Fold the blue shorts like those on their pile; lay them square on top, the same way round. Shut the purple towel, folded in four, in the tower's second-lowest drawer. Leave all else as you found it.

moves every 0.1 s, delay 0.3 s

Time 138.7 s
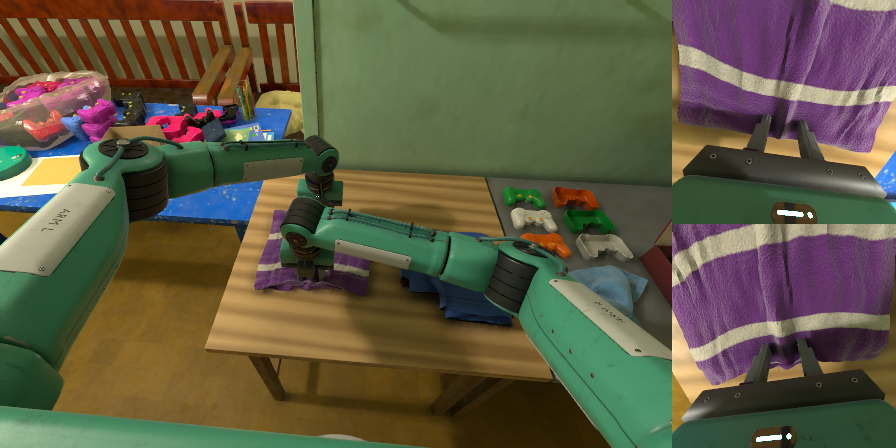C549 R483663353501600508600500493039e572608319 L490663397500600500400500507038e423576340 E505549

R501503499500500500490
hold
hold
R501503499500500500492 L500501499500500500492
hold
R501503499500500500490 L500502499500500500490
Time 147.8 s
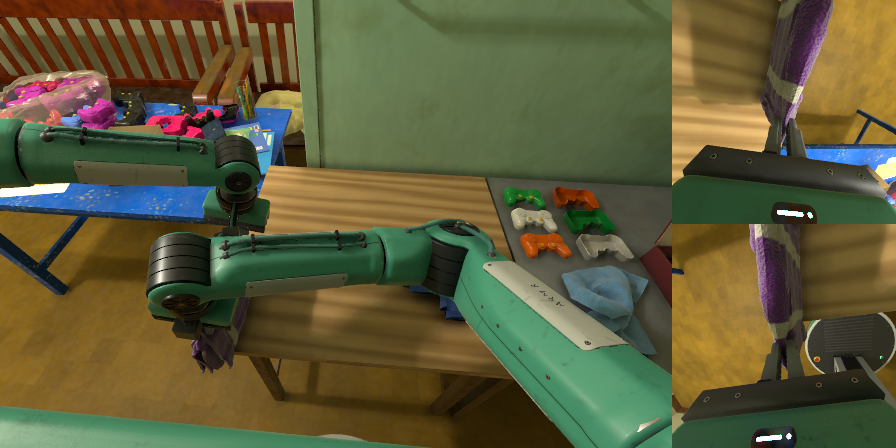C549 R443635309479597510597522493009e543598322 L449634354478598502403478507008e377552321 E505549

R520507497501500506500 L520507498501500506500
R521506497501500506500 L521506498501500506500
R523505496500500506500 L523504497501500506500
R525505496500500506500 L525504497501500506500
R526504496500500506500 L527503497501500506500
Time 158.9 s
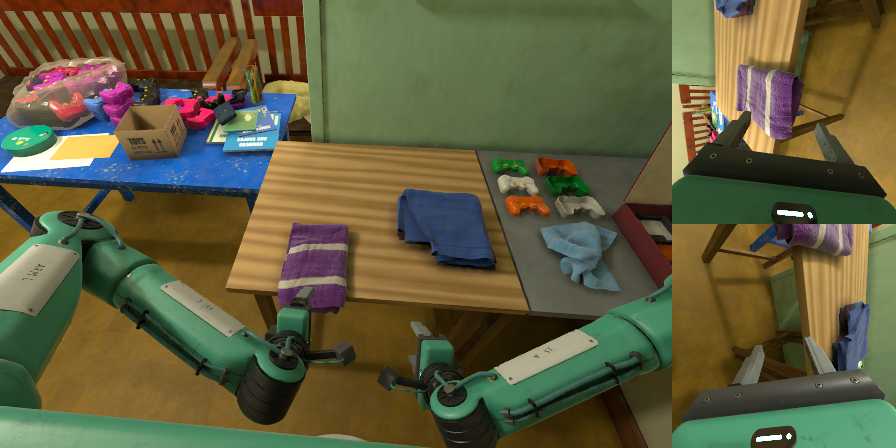C549 R538661315493564576504424565061e626595301 L486648322514564575496576436094e398598325 E505549

R504497501516499499500e506519477 L496510499516501499500e493527480
R504497501517499499503e505517478 L496511499517501499500e493525479
R504497501517499499500e504517478 L496512499517501498500e493523479
R504496500516499498500e503516478 L497513499516501498500e494522479
R504496500516499498500e503515479 L497513499516501499500e495522478
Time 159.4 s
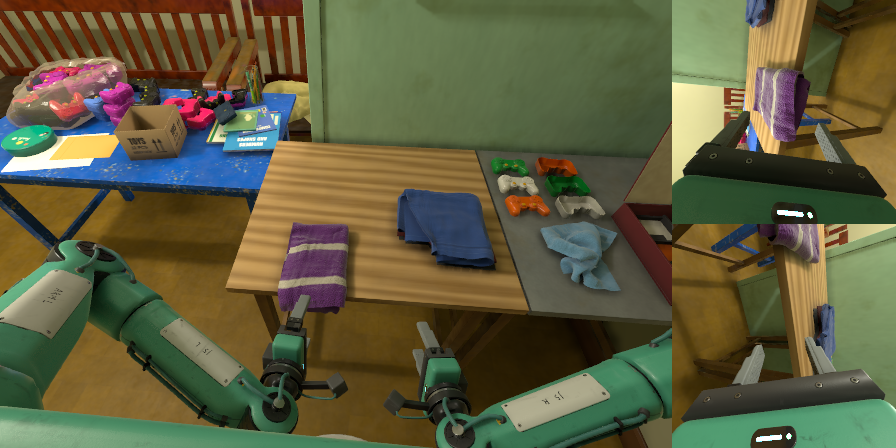C549 R541660317493540592503408540061e630606289 L484653323516540590497592460097e397608319 E505549

R503496500516500499500e501514481 L498513499516501499503e496521478
R502496500517500499500e499512487 L498514499516501499500e497520478
R502496498515499499500e498510489 L499514499515501498500e499518480
R501497498510499499500e500506493 L499509499510501499500e500512487
hold
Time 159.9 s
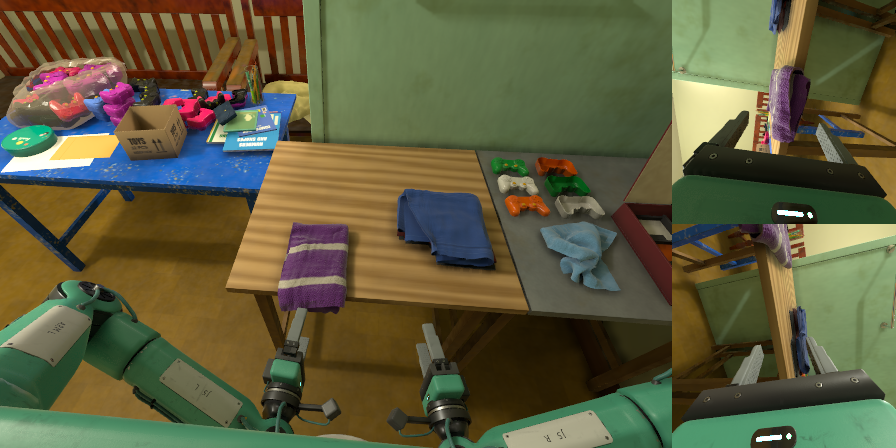C549 R543658317493508599500400509064e631616277 L483661323518508598499600492100e394623305 E505549

hold
hold
hold
hold
L501499508500498500497e498502496
L503499517501497500494e497505491
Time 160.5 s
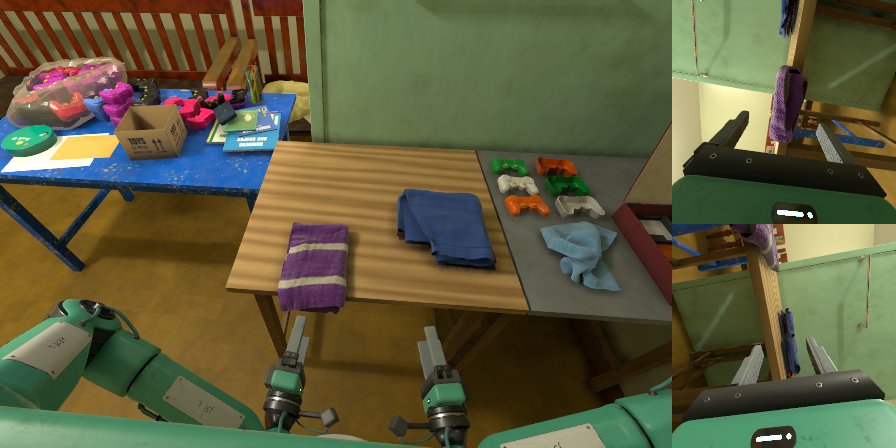C549 R543657317492500600500400500064e631617275 L483664322519500598500600500100e394626302 E505549

L503500521502497500500e497507489
L503500521502497500497e498507490
L503499521502497500500
L504499521502497499497
L504499521502497499500
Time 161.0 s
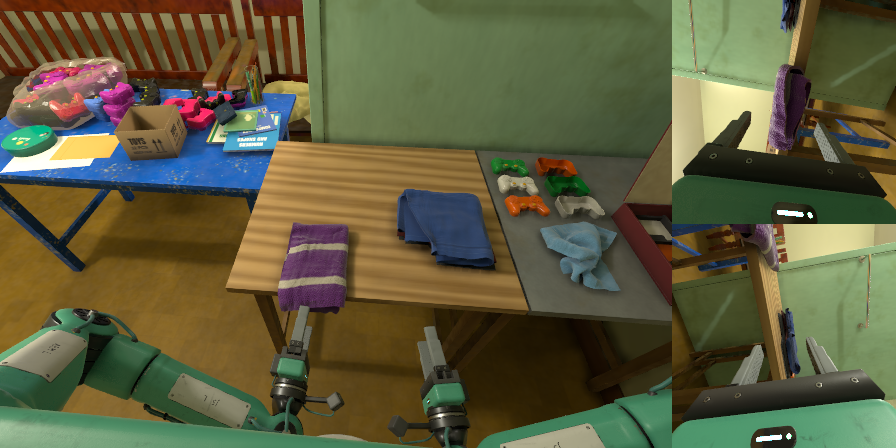C549 R543657317492500600500400500064e631617275 L484664330515498599500600502091e394628299 E505549

L504499519
L502499512501499500500
hold
hold
hold
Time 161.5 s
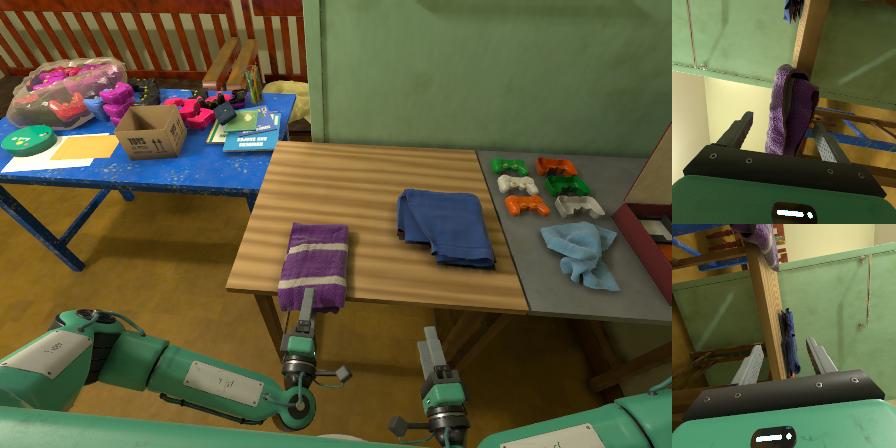C549 R543657317492500600500400500064e631617275 L486664341510495599501600505088e396629299 E505549

L500499498500500500479
hold
hold
hold
L499499499500500500483
hold
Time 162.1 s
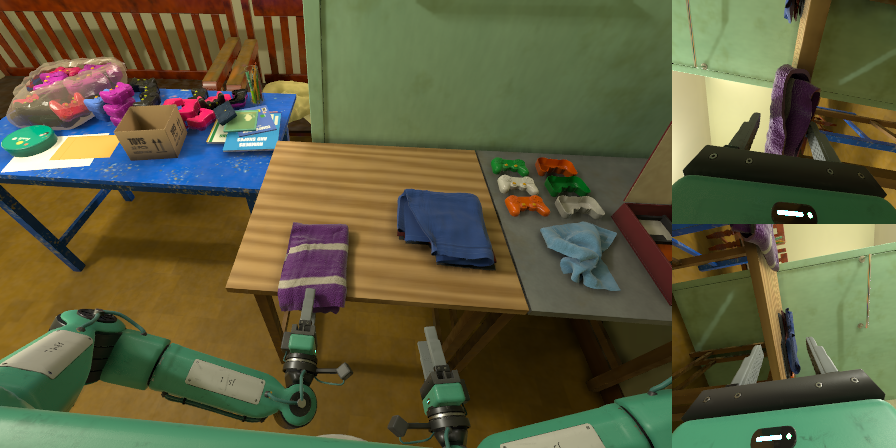C549 R543657317492500600500400500064e631617275 L486664341510495599501600505067e396629299 E505549

hold
hold
L500498500500500500485
L500498499
hold
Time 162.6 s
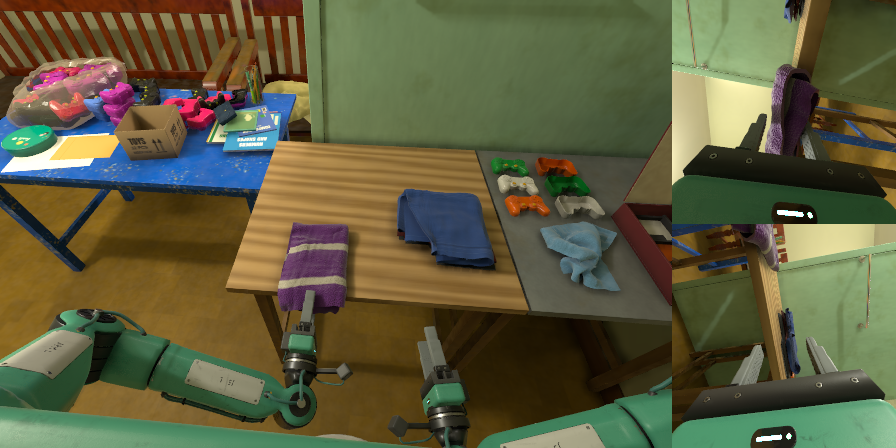C549 R543657317492500600500400500064e631617275 L486664341510495599501600505050e396629299 E505549

hold
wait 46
L499499499500500500490
L499499499500500500490
L500499499500500500490
L500499499500500500494
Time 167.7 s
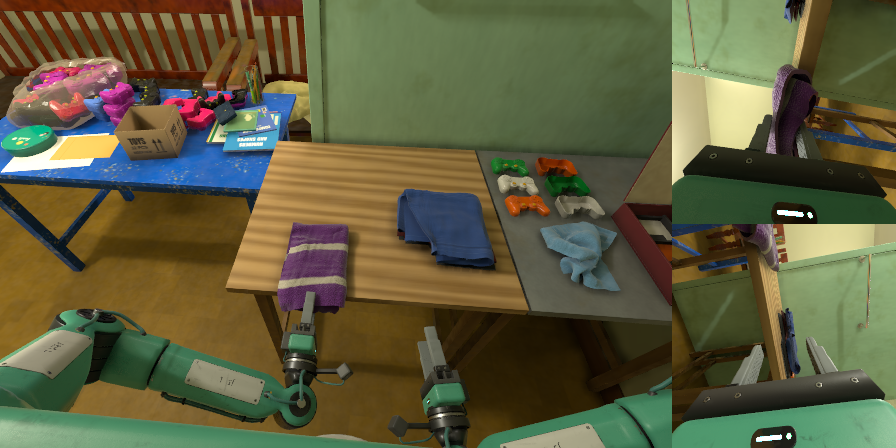C549 R543657317492500600500400500064e631617275 L486663341510495599500600505035e396629299 E505549

hold
hold
L499500499500500500490
L499499499500500500490
L500499500500500500496
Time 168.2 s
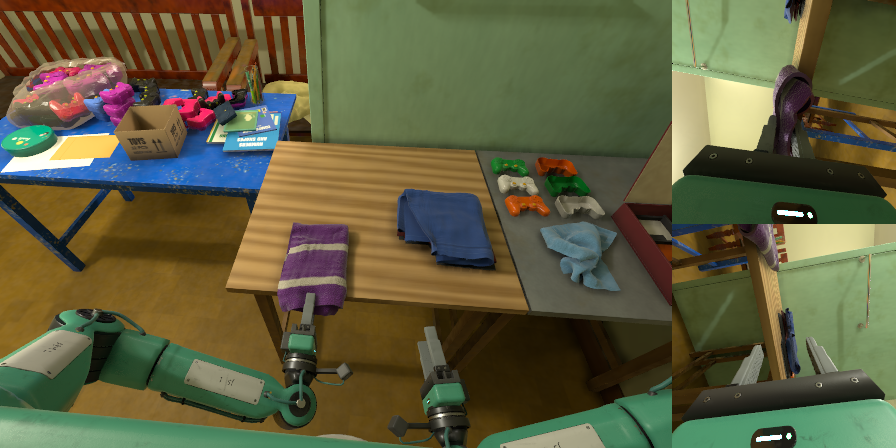C549 R543657317492500600500400500064e631617275 L486663340510495599500600505022e396629299 E505549

hold
hold
hold
L499500499500500500494
L499500499500500500494
L500500499500500500495
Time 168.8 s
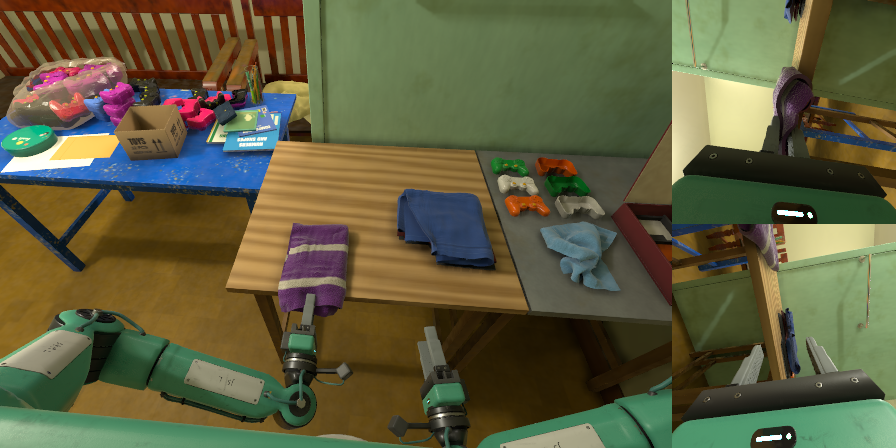C549 R543657317492500600500400500064e631617275 L486663340510495599500600505012e396629299 E505549

L500499499500500500495
L500499499500500500495
hold
hold
hold
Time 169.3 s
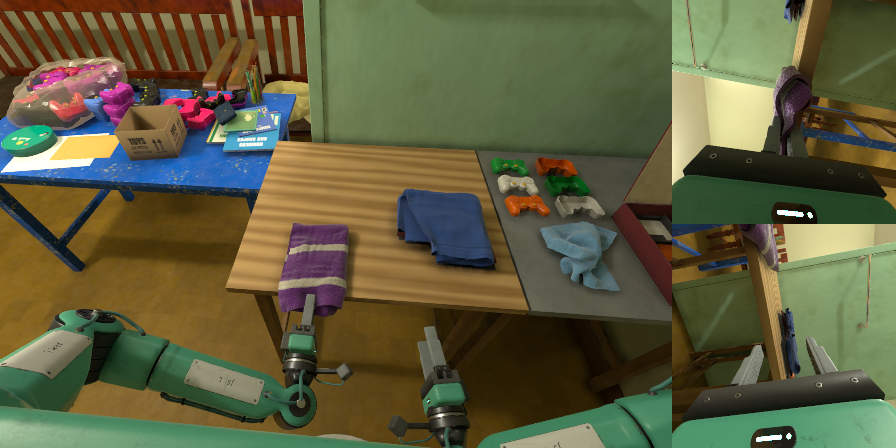C549 R543657317492500600500400500064e631617275 L486663340510495599500600505010e396629299 E505549

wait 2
L499493500495500500500
L499486501490500501500e492490507
L500482503488500501500e491487509
L500482504487499501500e492488508
L499481504487499500500e492488507
L500481503487500500500
L500481504487500501500
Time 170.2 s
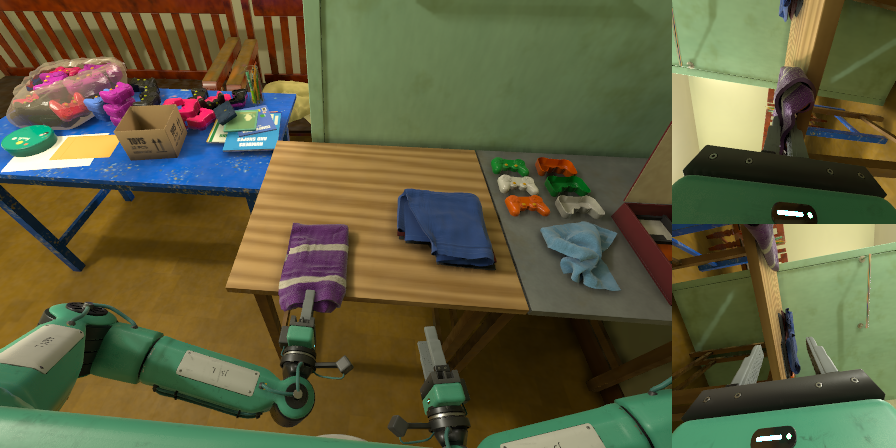C549 R543657317492500600500400500064e631617275 L486659341510507599499600493010e393625301 E505549

L500481504487500501500
L500481505487500501500
L500480505486500501500
L499479506486500501500
L499479506487500501500e498483513
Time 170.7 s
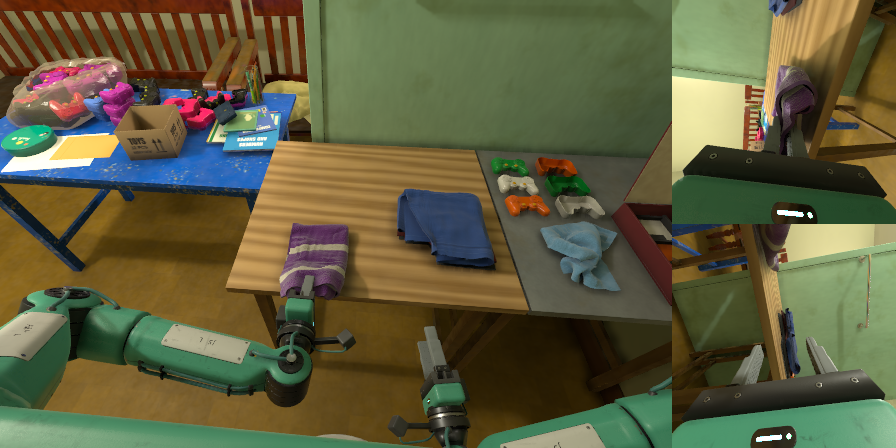C549 R543657317492500600500400500064e631617275 L486649344509529595498596471010e390619305 E505549

L499478507487500501500e499482514
L499478509487500500500e500482513
L499477510487500500500e500482513
L499477510487500501500
L499477510487500501500
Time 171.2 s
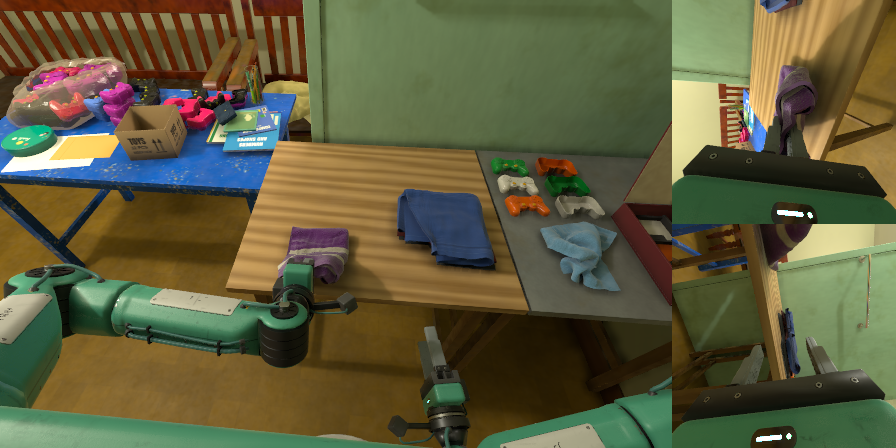C549 R543657317492500600500400500064e631617275 L486639347509551586496586449010e388612311 E505549

L499477509487500501500
L499478508487500501500
L499478507487500501500
L499479506487500501500
L499480505487500501500
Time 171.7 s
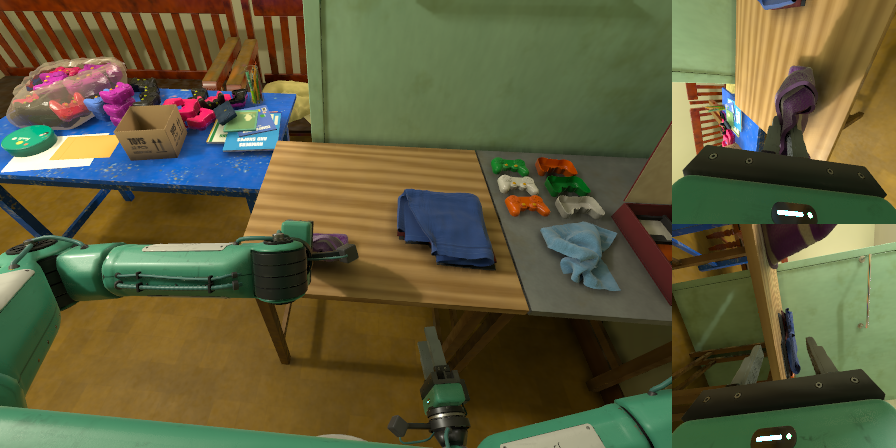C549 R543657317492500600500400500064e631617275 L485627353508569572495572431010e389603317 E505549

L498481504487500500500
L498481503488500500500
L498481503488500501500e505484510
L498481503487500501500e503478511
L497481503487499501500e501472511
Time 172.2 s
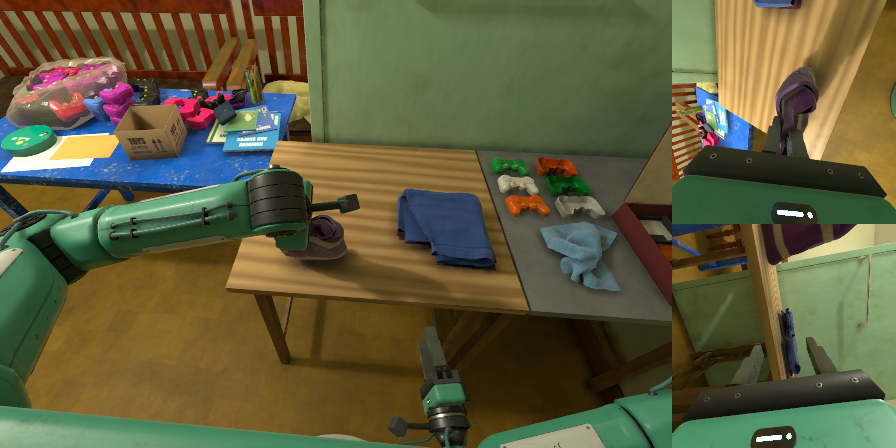C549 R543657317492500600500400500064e631617275 L484616356507585553494553416010e391594323 E505549

L497481502487500501500e499470510
L497481500487500501500e498469509
L498483500487500500500e498473507
L499489500492500500500e499483504
L499495499
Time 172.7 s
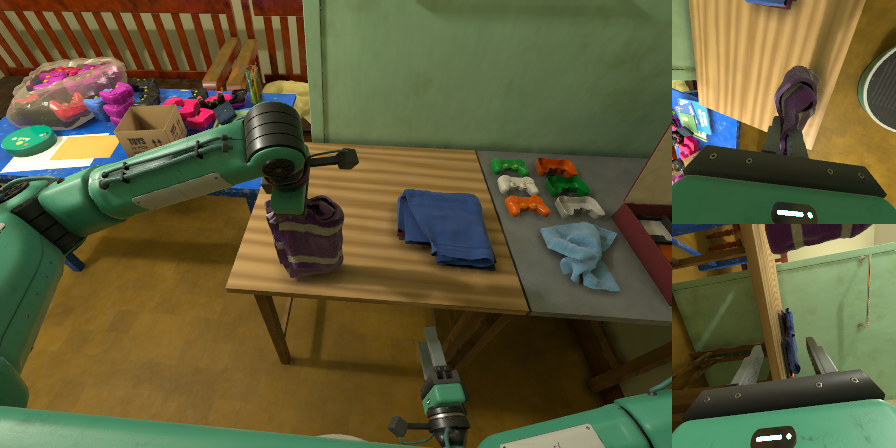C549 R543657317492500600500400500064e631618275 L483608358505593535493536407010e392584328 E505549

L499499498
hold
hold
hold
hold
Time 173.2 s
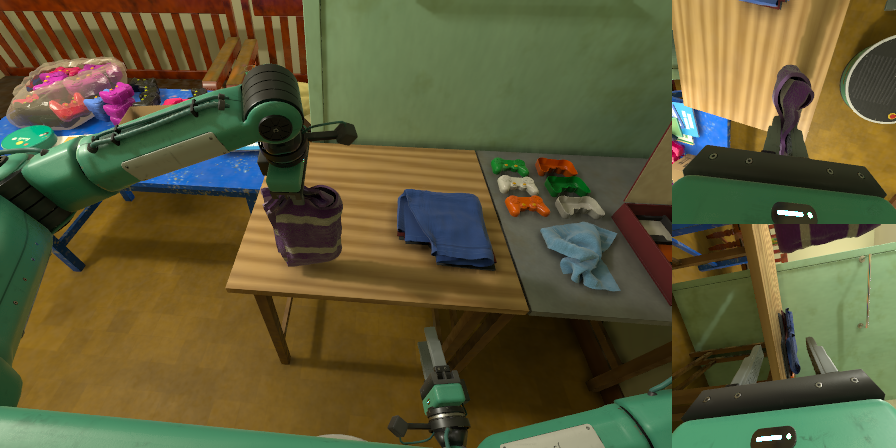C549 R543657317492500600500400500064e631618275 L483603359505597525493525403010e392576330 E505549

hold
hold
hold
hold
hold
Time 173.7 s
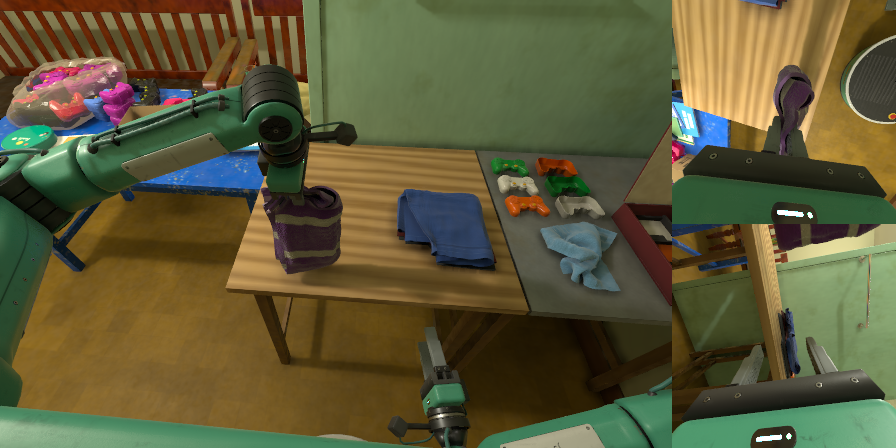C549 R543657317492500600500400500064e631618275 L483603359505597525493525403010e392576329 E505549

hold
hold
hold
hold
hold
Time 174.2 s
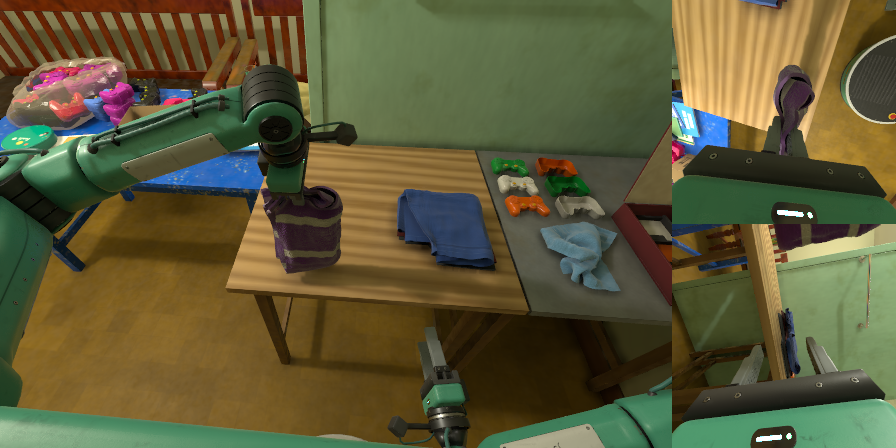C549 R543657317492500600500400500064e631618275 L483603359505597525493525403010e392576329 E505549

hold
hold
L500499499499500500500
hold
hold
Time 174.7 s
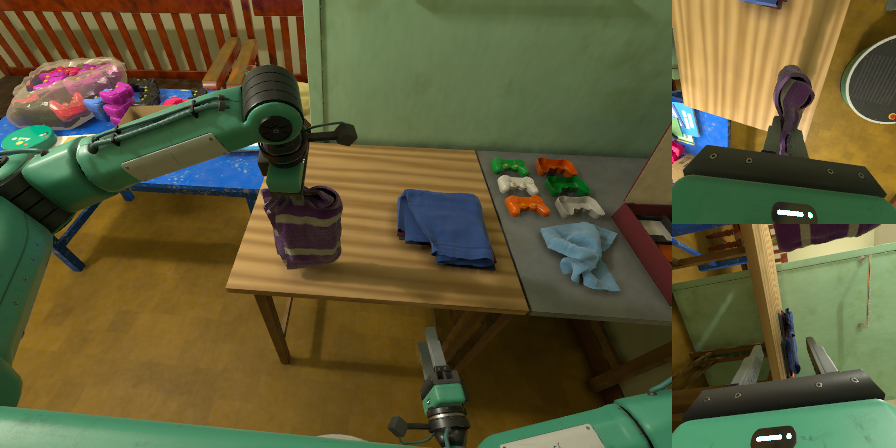C549 R543657317492500600500400500064e631618275 L483603359505597525493525403010e392576329 E505549

hold
hold
hold
hold
hold
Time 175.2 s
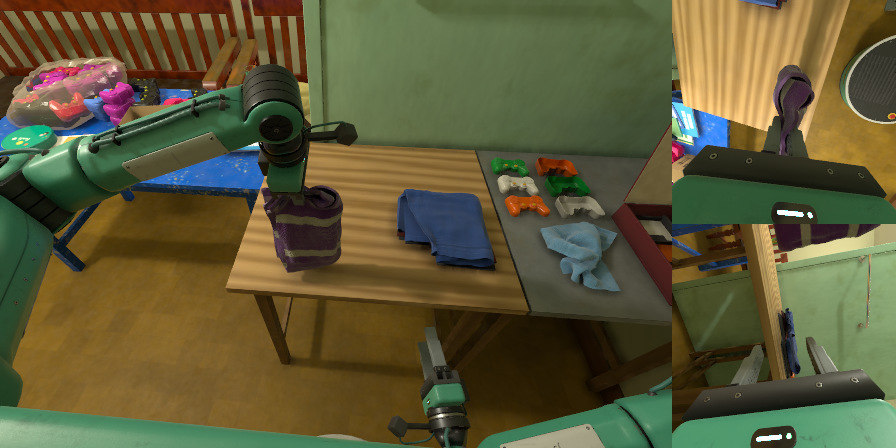C549 R543657317492500600500400500064e631618275 L483603359505597525493525403010e392576330 E505549

hold
hold
hold
hold
hold
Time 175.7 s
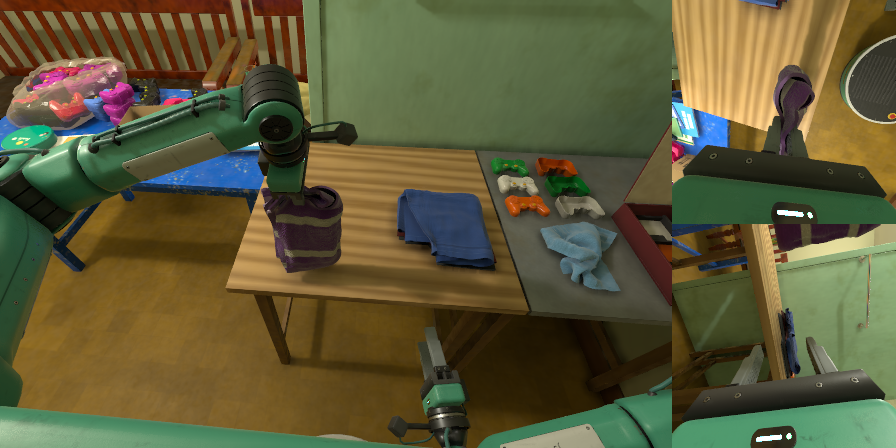C549 R543657317492500600500400500064e631618275 L483603359505597525493525403010e392576330 E505549

hold
hold
hold
hold
hold
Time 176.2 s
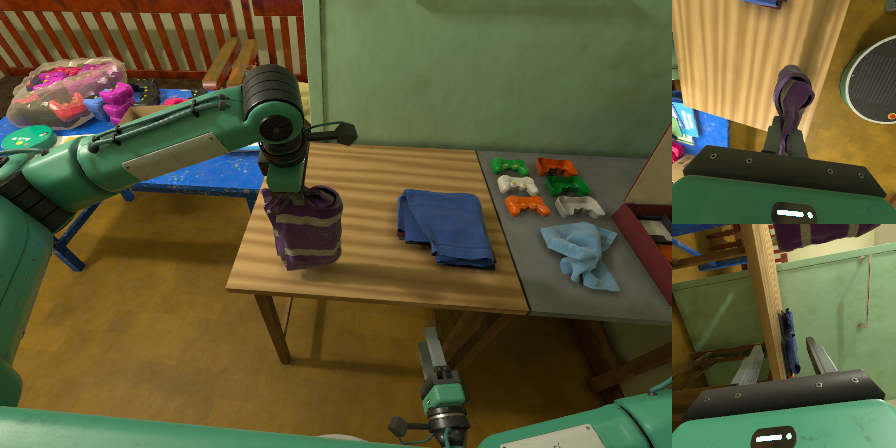C549 R543657317492500600500400500064e631618275 L483603359505597525493525403010e392576330 E505549

hold
hold
hold
hold
hold
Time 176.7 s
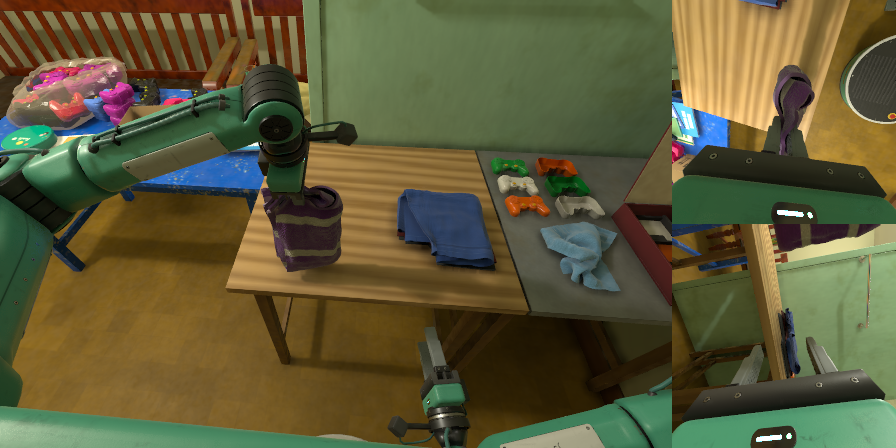C549 R543657317492500600500400500064e631618275 L483603359505597525493525403010e392576330 E505549

hold
hold
hold
hold
B500500501
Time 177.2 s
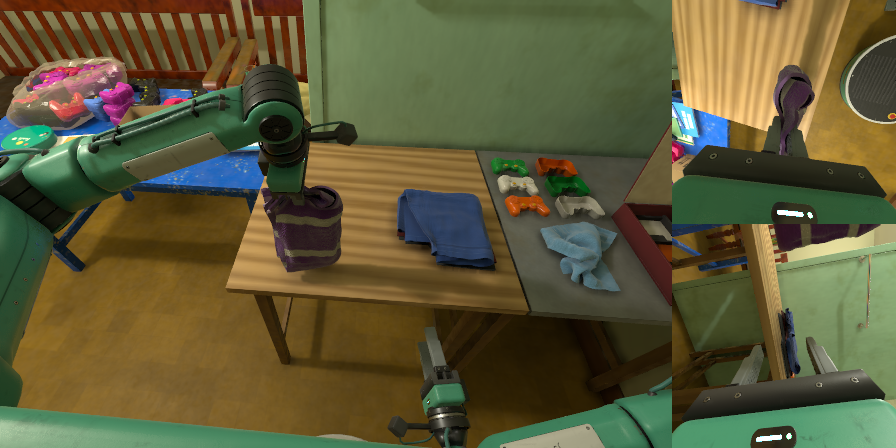C549 R543657317492500600500400500064e631618275 L483603359505597525493525403010e392576330 E505549

B500500504
B499500508
B498500513
B498500516
B498500520
B498500524
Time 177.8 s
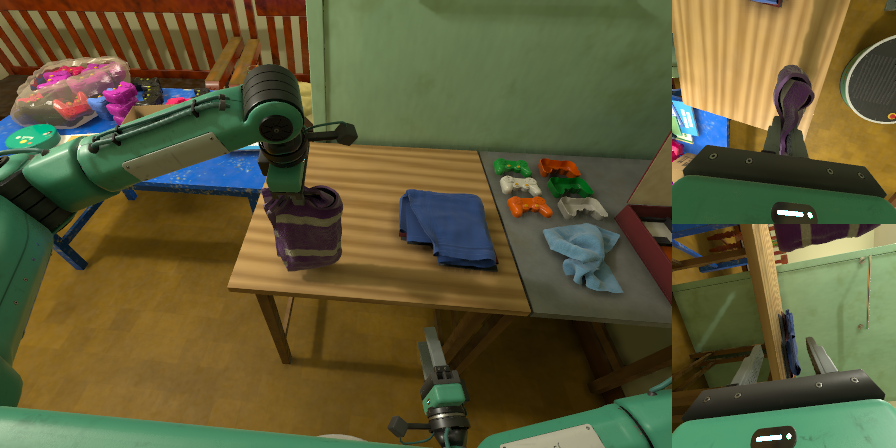C549 R543657316492500600500400500064e631618275 L483603359505597525493525403010e392576329 E505549

B498500528
B497500531
B496499534
B496499538
R500499499 B496500542
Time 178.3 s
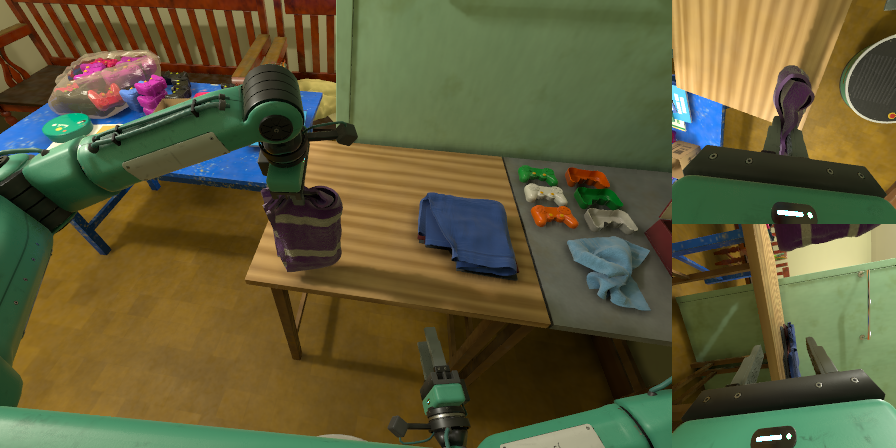C549 R543657317492500600500400500064e630618276 L483603359505597524493525403010e390576328 E505549

L500499499500499500500 B496500546
B495500549
B495499552
B495499555
B495499558
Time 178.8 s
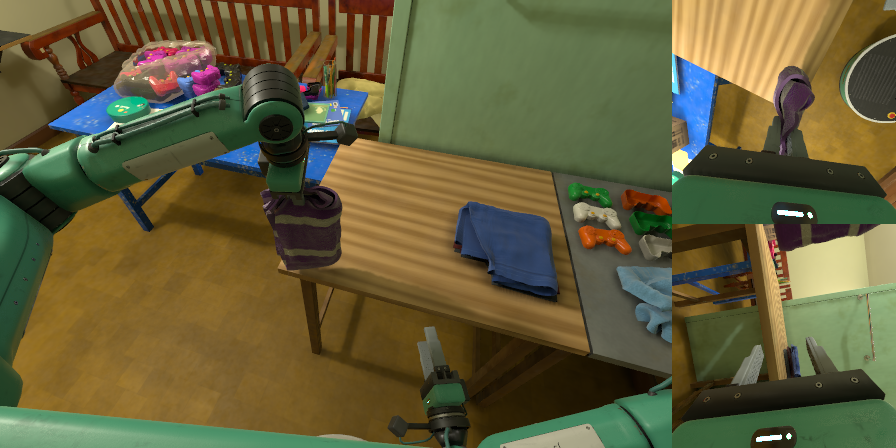C549 R543657317492500600500400500064e631617275 L483603359505597524493525403010e392576330 E505549

B494500561
B493500564
B493499567
B493499569
B493499572
